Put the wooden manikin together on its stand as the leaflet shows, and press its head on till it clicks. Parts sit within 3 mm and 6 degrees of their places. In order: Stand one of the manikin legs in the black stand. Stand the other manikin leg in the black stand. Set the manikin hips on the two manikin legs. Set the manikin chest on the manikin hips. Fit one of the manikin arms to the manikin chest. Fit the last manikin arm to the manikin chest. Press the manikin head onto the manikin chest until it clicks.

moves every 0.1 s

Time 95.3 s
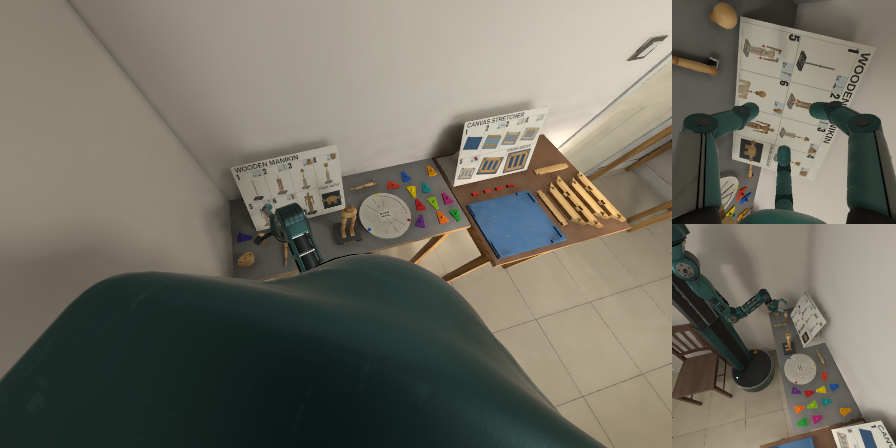C564 R450676344466562571503426567068t500458653i537521653m463521652e499644259 E523564

R467524463507459480500
R469525461507458480500
R473524464507459481500
R475520471508461483500
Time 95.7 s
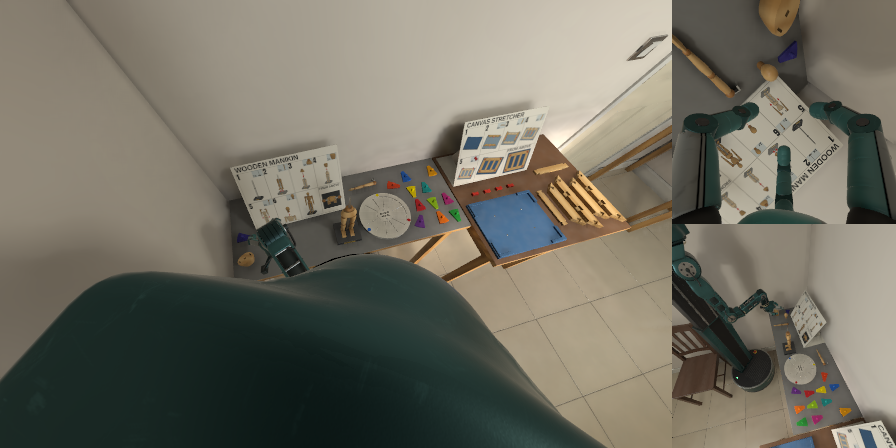C564 R437687329448568552448427544068t500458653i537521653m463521652e498645255 E523564

R476516479509463484500
R477513485510465485500
R478512490510466485500
R479511493510468485500
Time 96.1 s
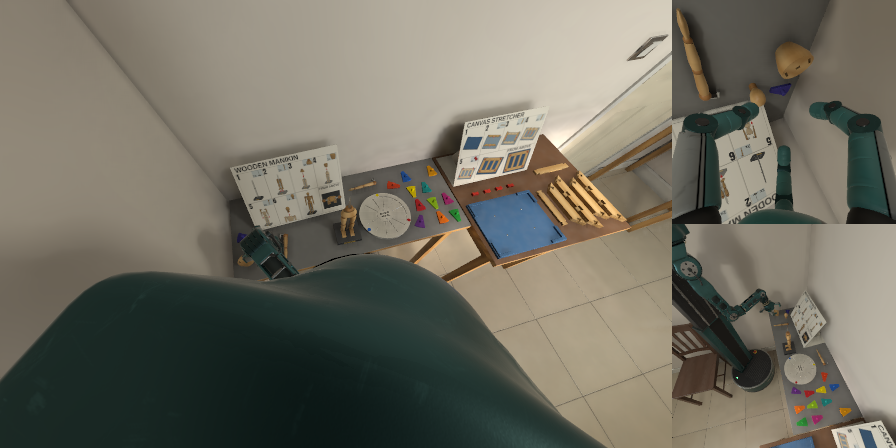C564 R428692322442574533421438500068t500458653i537521653m463521652e495644256 E523564

R480509494511469485500
R482508494511470485500
R483507494510470485500
R485507494510470484500
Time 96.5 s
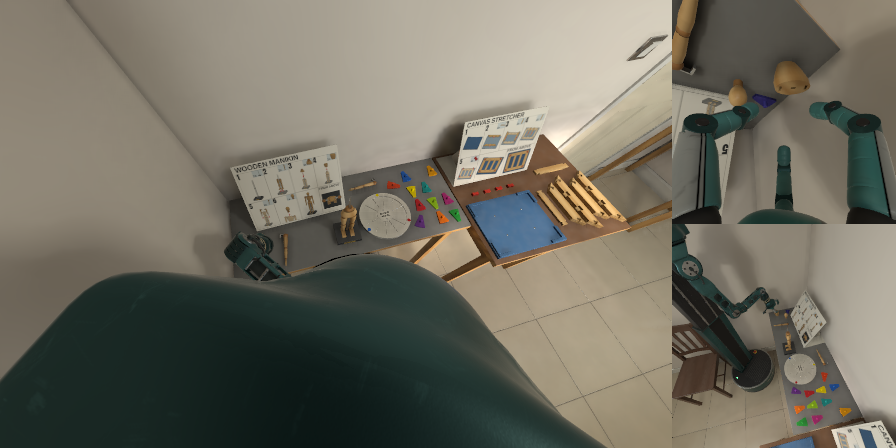C564 R420696319447582520420460456068t500458653i537521653m463521652e489643258 E523564

R487507494510471484500
R489506494510472483500
R490505495510473483500
R491504496510473482500
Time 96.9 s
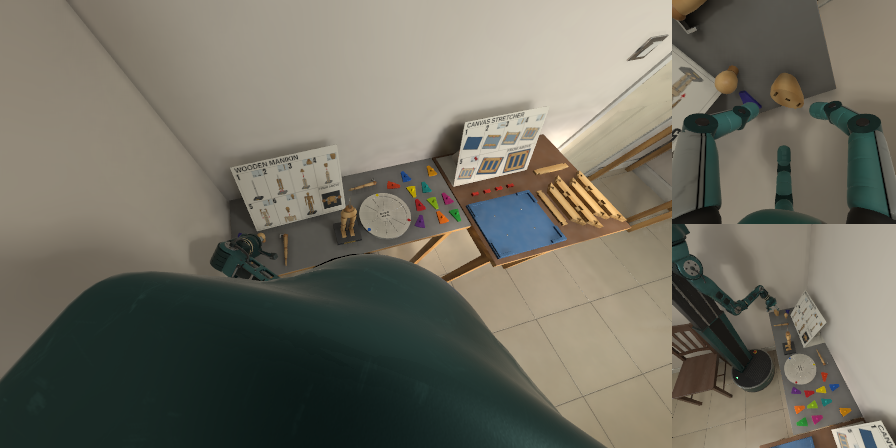C564 R416699317462591514438486422068t500458653i537521653m463521652e483642259 E523564

R492503496510473482500
R492502497510474481500
R493504499508478483500
R494510501505485489500
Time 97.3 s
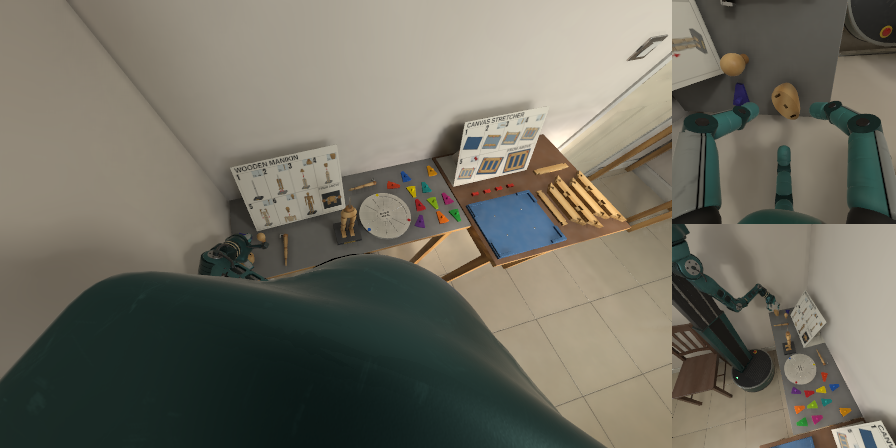C564 R414701316481597516468509406068t500458653i537521653m463521652e478640260 E523564

R496514502503492495500
R498510502
R499504501
R500501500500500500500
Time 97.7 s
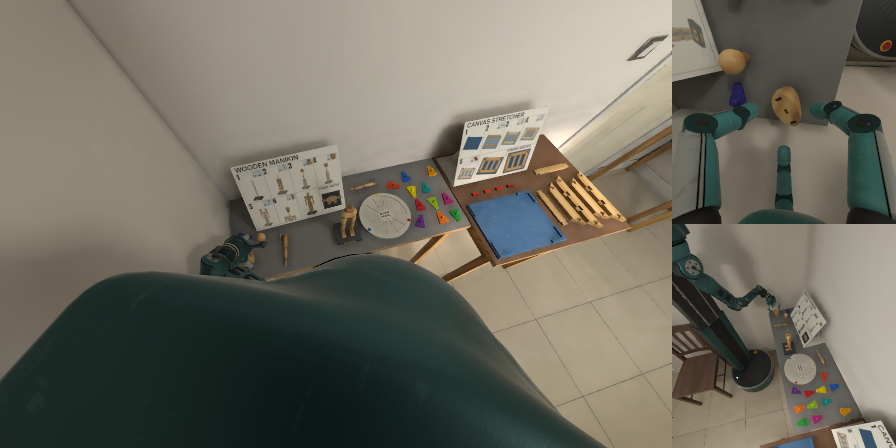C564 R413704317483597517473512405068t500458653i537521653m463521652e476639260 E523564

hold
hold
R497511500
R494522501500501500500
R493527502
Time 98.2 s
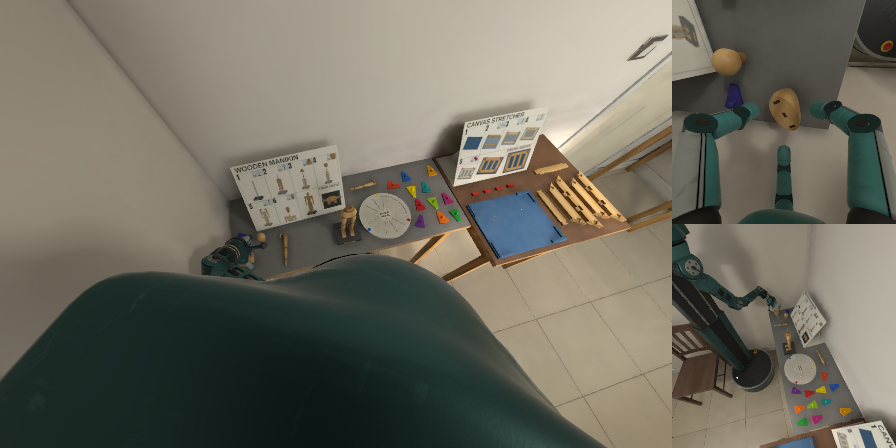C564 R412709317483597517472512405068t500458653i537521653m463521652e473638261 E523564

R494526504t500502500i498499500m502499500
R496523504t500504499i495497499m504497499
R498517503t500502500i498499500m502499500
R499509501
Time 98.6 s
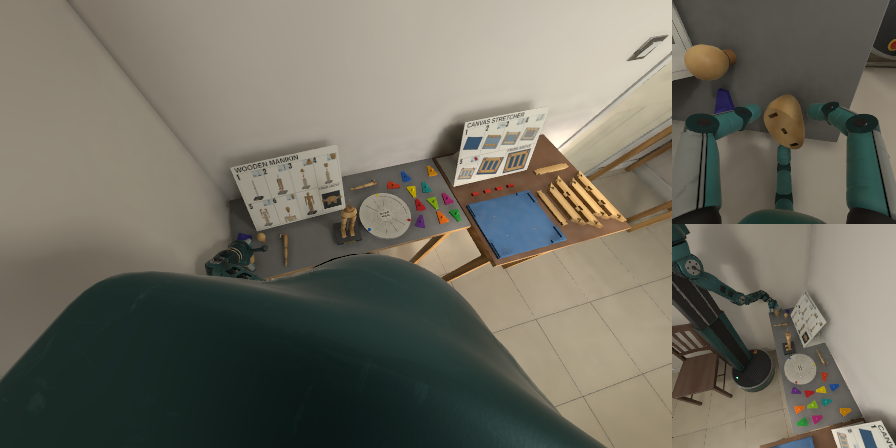C564 R410718318484597517472512405062t500461652i534520652m466520652e466633265 E523564

hold
hold
Rt500503500i498499500m502499500
Rt500505500i496498500m504498500
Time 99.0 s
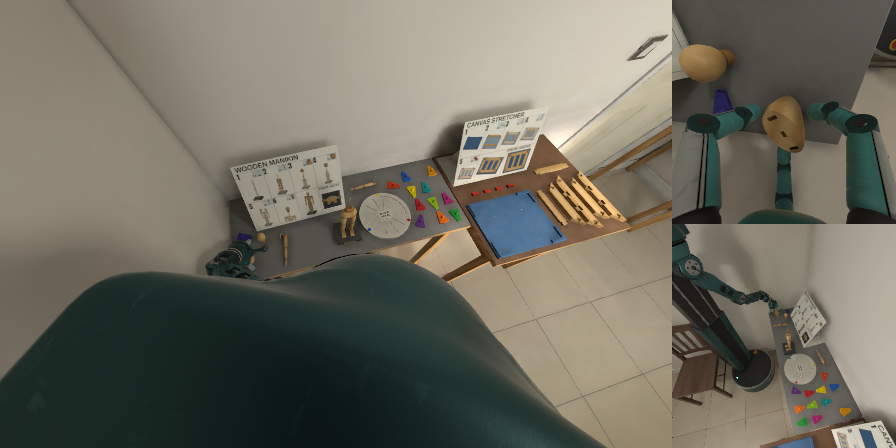C564 R410719318483597517472512405061t500461653i534520652m466520652e466633265 E523564

Rt500505500
Rt500505500i496498500m504498500
Rt500505500i496498500m504498500
Rt500505500i496498500m504498500
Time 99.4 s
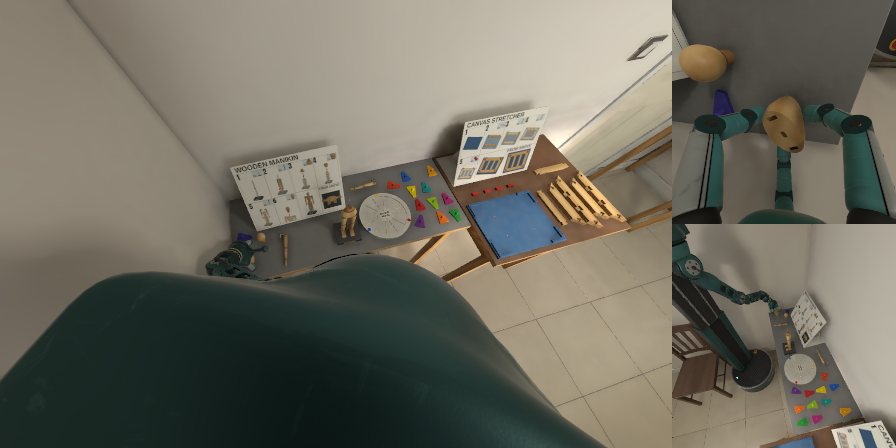C564 R410719318483597517472512405050t500468653i529517652m471517652e466633265 E523564

Rt500505500i496498500m504498500
Rt500505500i496498500m504498500
Rt500501500i496498500m504498500
Rt500503499i496498499m504498499
Rt500509497i489493496m511494496
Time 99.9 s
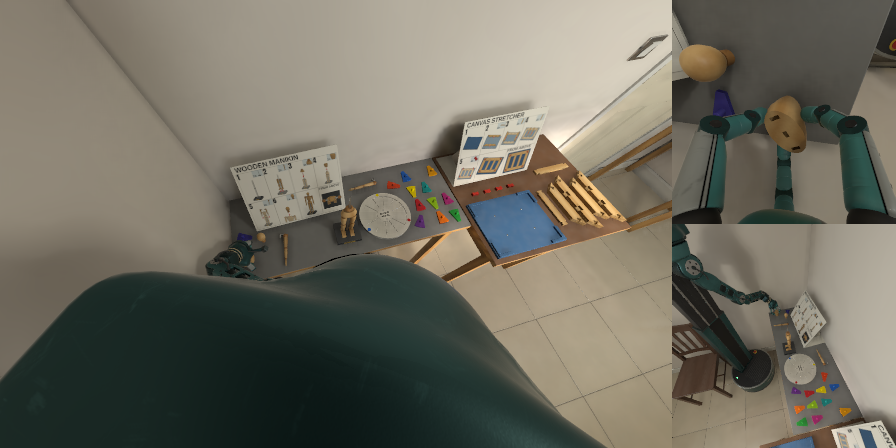C564 R410719318483597517472512405044t500470653i527516653m473515653e466633265 E523564

Rt500515494i482490492m517490492
R500499500t500516494i480488491m519489492
R500495500t500514494m517490492
R500491501i480488491
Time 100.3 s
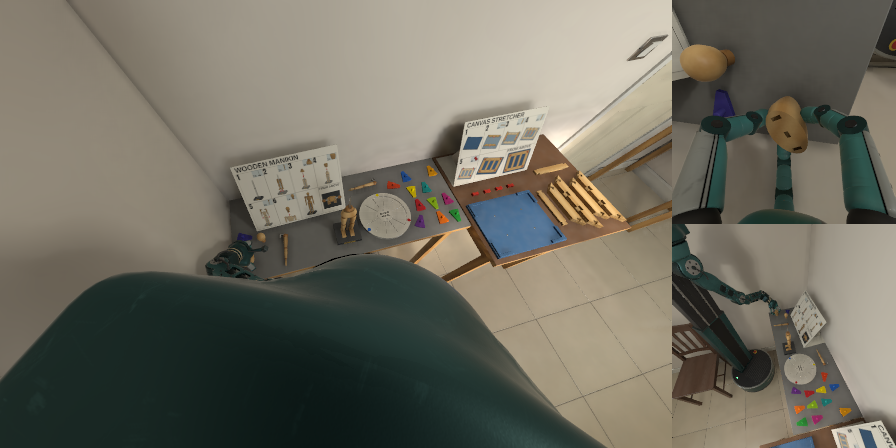C564 R410718318483597517472512405040t500474652i527515653m475514652e466633265 E523564

R499485500
R500480500i479488490
R500478500
R501480500
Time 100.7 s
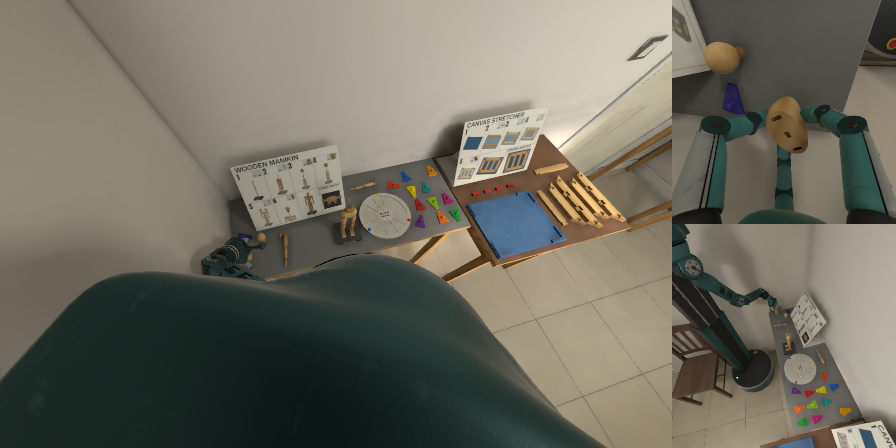C564 R410711319483597517472512405040t500474652i527515652m476514651e470636263 E523564

R500486500
R500491500
R500496500
R500498500i480488491m517492493
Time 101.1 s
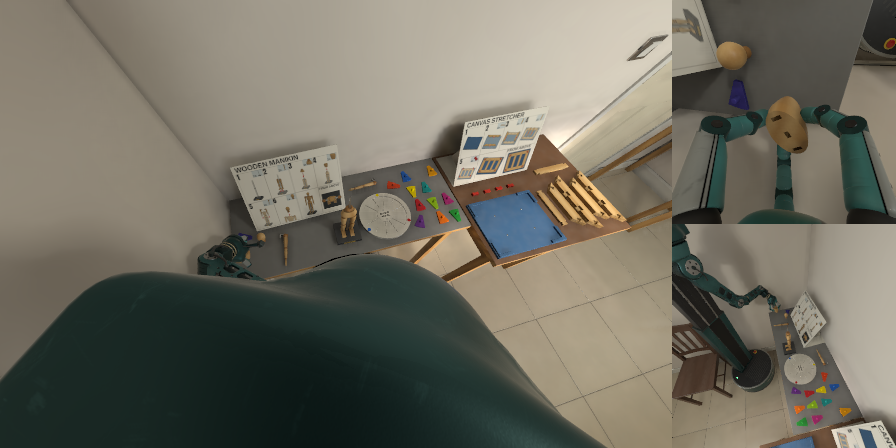C564 R410707319483597517472512405040t500474652i527515652m476514651e471636262 E523564

Rm517492493
Rm517492493
R502499501500501500500i479488490m517492493
R509494508499504500500m517492493
R518487518498508499500m517492493
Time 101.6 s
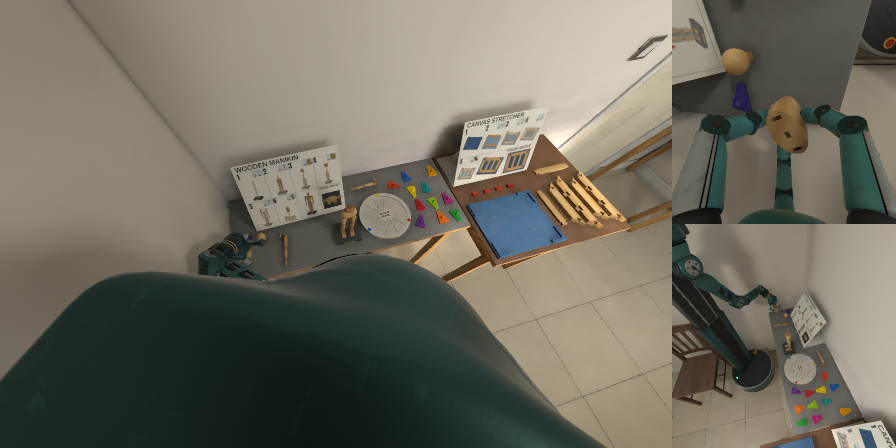C564 R412705321484597517468511406040t500474652i527515652m476514651e472637263 E523564

R525478529498510499500t500512495i480488490m517492493
R529471537498510499500m517493493
R533467541498510499500m517493493
R537464542498510498500m518493493
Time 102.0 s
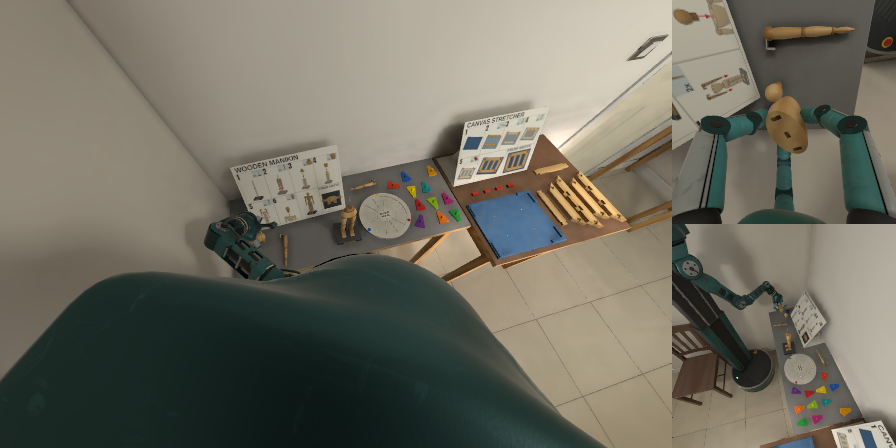C564 R425693336488598516455509411040t500474652i527515652m476514651e475636268 E523564

R541464539498509498500m518493493
R543464536498509499500m518493493
R546464532498509499500m518493493
R549464529498508499500m518493493
